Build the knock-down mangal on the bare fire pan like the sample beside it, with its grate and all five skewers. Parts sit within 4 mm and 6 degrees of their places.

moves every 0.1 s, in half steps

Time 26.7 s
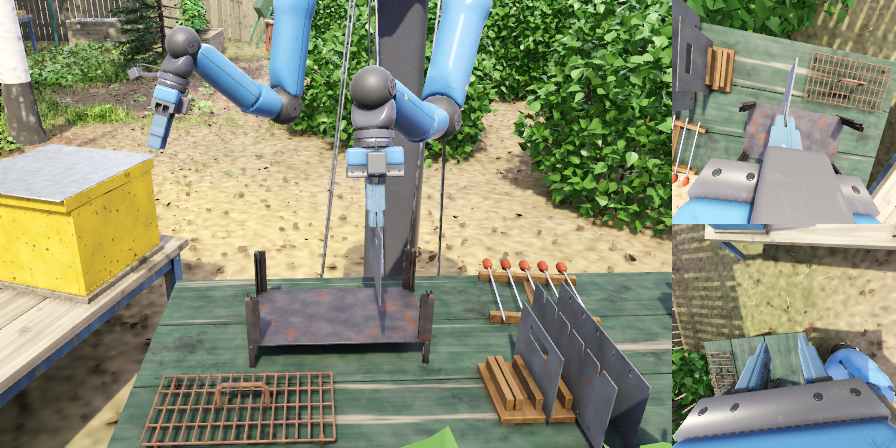C523 R401588567471592474491525596040e468577628 L515599483503594467400502496002e556570565

L388502543498500502500
L388500543
L388498543
L386496543500500502500
L388494543
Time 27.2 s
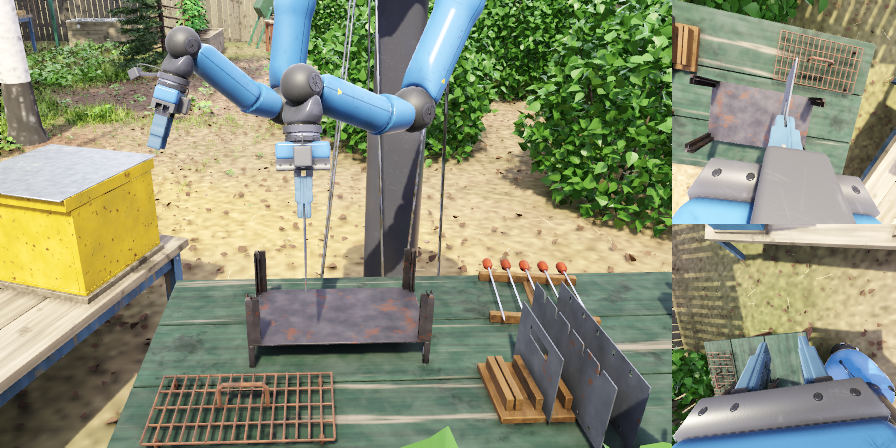C523 R401588567471592474491525596040e468577628 L484599494502594466400501495002e541565565

L392498541500500502500
L400502537
L429510529500500502500
L459514516
L486510505
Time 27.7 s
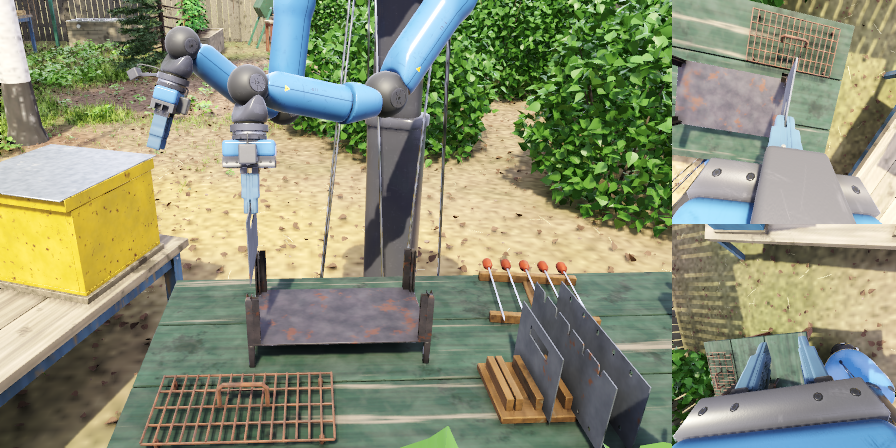C523 R401588567471592474491525596040e468577628 L461602503502594466400500495002e528557565

hold
hold
L502498500
hold
hold
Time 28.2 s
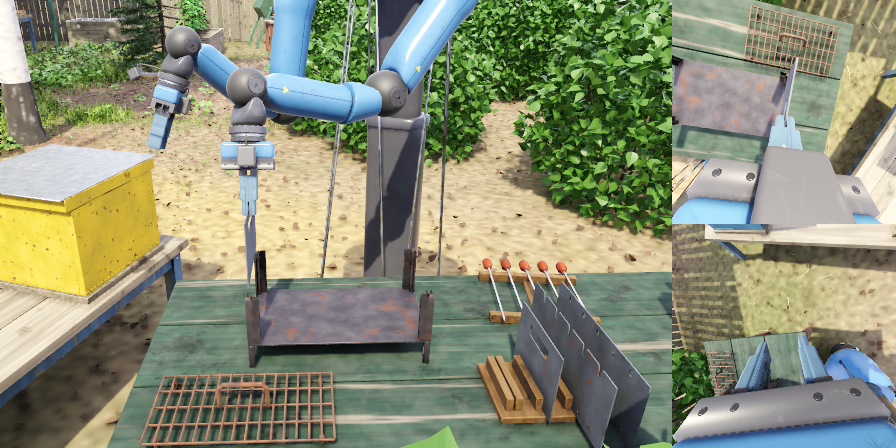C523 R401588567471592474491525596040e468577628 L461602503501594466400500495002e528557565

hold
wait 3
L502496502
hold
hold
hold
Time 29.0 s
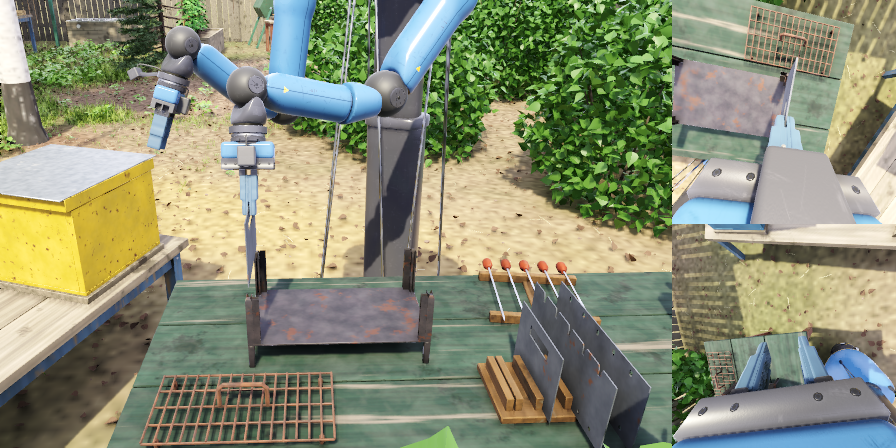C523 R401588567471592474491525596040e468577628 L461602503501594466400500495002e528557565

L502506500
L502514500498500500500
L502518502
L500516502
L500514502
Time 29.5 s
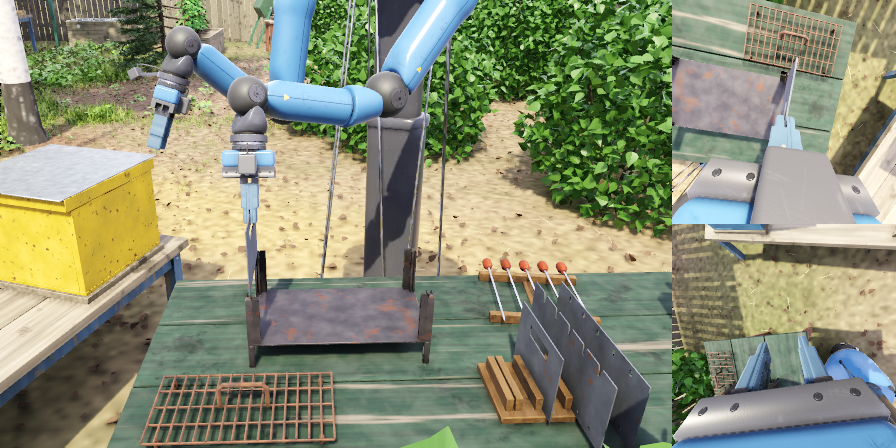C523 R401588567471592474491525596040e468577628 L461607503501594466400500495002e528558566

L500516502
L502528502
L502538500
L502548500
L500554502
